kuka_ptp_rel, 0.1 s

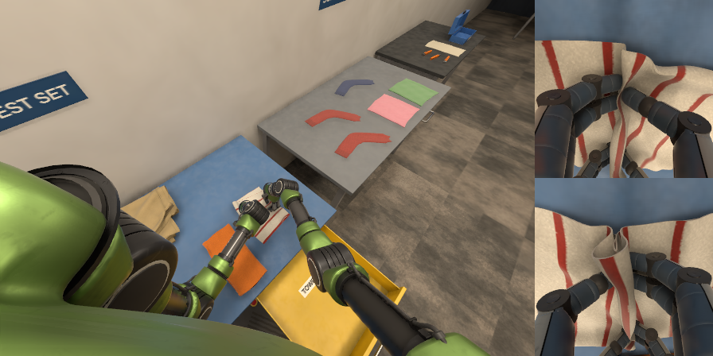R joints -36 30 46 30 -45 140, 536 172 815, -9 5 -99, -47 -88 0, 0, tips 0 -8 142, 12 9 143, -12 9 144. L joints -9 -11 99 -38 -72 -100, 438 224 815, 9 -4 -99, 47 88 1, 0, tips 0 6 140, 12 -9 143, -12 -10 144. Torso joints 718. Base. Head 20 55. Camera 99 25 1713, 54 20 -82, 34 -94 0

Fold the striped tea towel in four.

R: PTP_REL {A1 -0.04, A2 0.26, A3 -0.43, A4 0.06, A5 0.17, A6 -0.07}
R: GRIP(0.0)
L: PTP_REL {A1 0.21, A2 0.02, A3 -0.07, A4 0.04, A5 0.17, A6 -0.15}
